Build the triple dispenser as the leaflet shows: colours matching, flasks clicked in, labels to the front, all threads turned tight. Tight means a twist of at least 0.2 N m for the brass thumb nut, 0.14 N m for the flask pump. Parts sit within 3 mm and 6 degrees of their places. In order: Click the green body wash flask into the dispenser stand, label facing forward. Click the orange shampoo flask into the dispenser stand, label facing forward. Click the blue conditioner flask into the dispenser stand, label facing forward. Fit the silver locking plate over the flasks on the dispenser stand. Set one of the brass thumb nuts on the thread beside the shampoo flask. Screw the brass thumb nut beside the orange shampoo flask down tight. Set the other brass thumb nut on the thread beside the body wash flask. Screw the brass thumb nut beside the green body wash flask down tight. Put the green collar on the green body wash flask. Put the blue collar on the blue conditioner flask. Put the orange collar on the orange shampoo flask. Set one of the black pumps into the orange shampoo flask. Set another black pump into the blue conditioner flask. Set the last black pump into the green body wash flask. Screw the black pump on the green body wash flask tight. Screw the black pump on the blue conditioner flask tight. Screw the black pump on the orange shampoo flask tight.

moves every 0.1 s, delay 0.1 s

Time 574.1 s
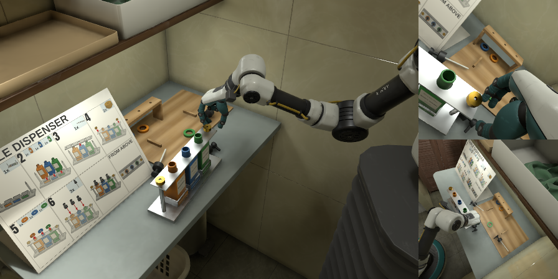C539 R506666475500600500409500542029t515525624i524570625m506568625r490540566l479539560e601648452

R484498498
R488498496m500501500
Ri501501500
R500499499
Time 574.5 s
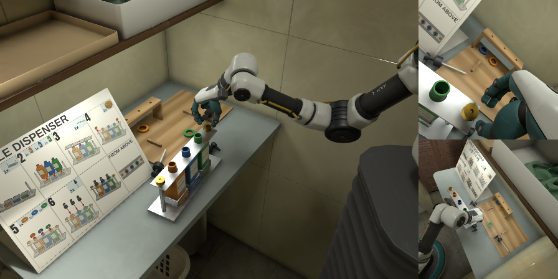C539 R501666477500600500409500542029t515525624i523568625m506569625r490540566l479539560e596647450

hold
R501498497
R496498489
R491498479
